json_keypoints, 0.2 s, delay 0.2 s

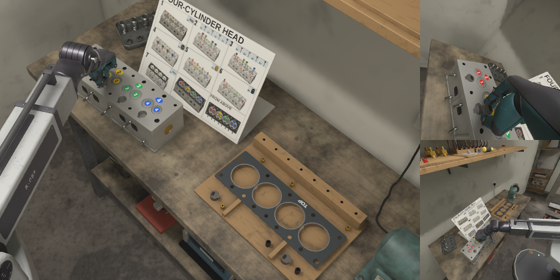R 507 496 142, 9 -7 -99, 55 83 0, 17, tips 15 31 122, 23 63 123, 6 64 123, -8 28 65, -16 31 57. Base. Camera 266 -555 1274, 29 51 -81, 87 -50 0
{"arm": {"points": [495.3, 504.0, 261.5, 496.3, 480.7, 142.3, 517.0, 511.7, 142.2], "thumb": [14.7, 30.9, 121.8], "index": [23.5, 62.9, 122.9], "middle": [6.2, 63.5, 122.6], "ring": [-7.8, 28.3, 64.9], "little": [-16.5, 31.3, 56.6]}, "base": [0.0, 0.0, 0.000]}

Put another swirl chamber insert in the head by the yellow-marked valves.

{"arm": {"points": [494.0, 507.9, 258.0, 498.8, 492.2, 138.6, 511.3, 511.3, 138.8], "thumb": [16.1, 46.9, 116.0], "index": [22.0, 54.2, 121.0], "middle": [5.7, 55.8, 119.9], "ring": [-8.0, 28.3, 63.4], "little": [-16.5, 30.6, 58.1]}}
